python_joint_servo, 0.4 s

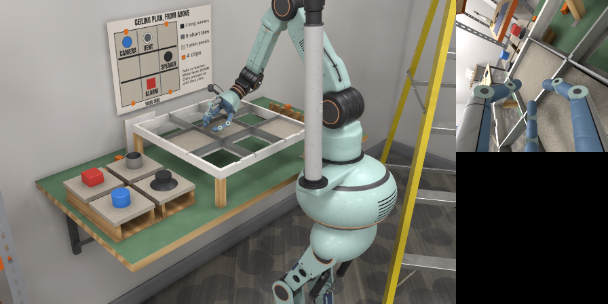R joints 2 26 123 75 63 27, 400 201 168, 2 86 -51, 1 -51 -86, 41, tips 0 -29 147, 24 14 146, -25 14 146. Torso joints 303. Base. Camera -790 1264 891, 63 -62 -47, -70 -72 0
arm.servo_j([0.037, 0.460, 2.146, 1.315, 1.101, 0.467])
arm.gripper.move(0.041)
arm.move_thumb(0.000, -0.029, 0.147)
arm.move_index(0.024, 0.014, 0.146)
arm.move_middle(-0.025, 0.014, 0.146)
torso.move(0.303)
base.move(0.000, 0.000, 0.000)

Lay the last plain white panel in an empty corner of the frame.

arm.servo_j([0.035, 0.436, 2.147, 1.304, 1.104, 0.492])
arm.move_thumb(0.000, -0.028, 0.146)
